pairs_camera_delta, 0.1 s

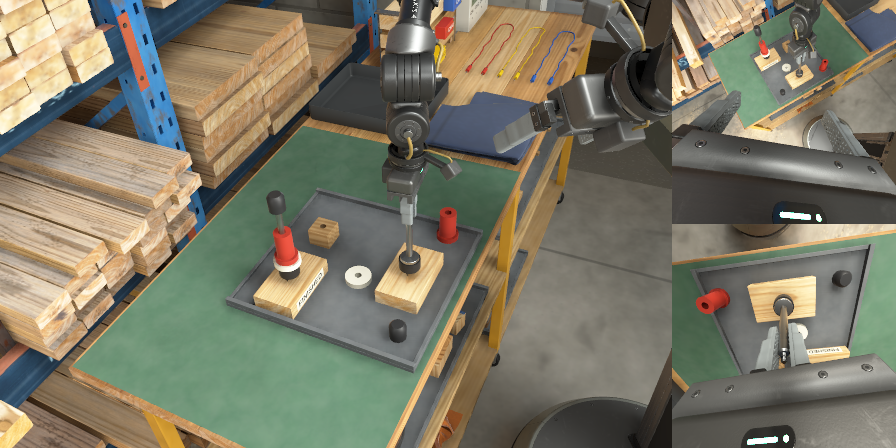R 137 -18 1199, 8 75 66, -36 64 -68, 14. L 240 -99 724, -35 22 91, 91 -13 38, 110. Camera 982, -9 -75 -66

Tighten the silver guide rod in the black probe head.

R: position x=+0 y=+0 z=+0 rotation rx=+0.0 ry=+0.1 rz=+0.0 grip=-14 | L: position x=+0 y=+0 z=+0 rotation rx=+0.0 ry=-0.1 rz=-0.1
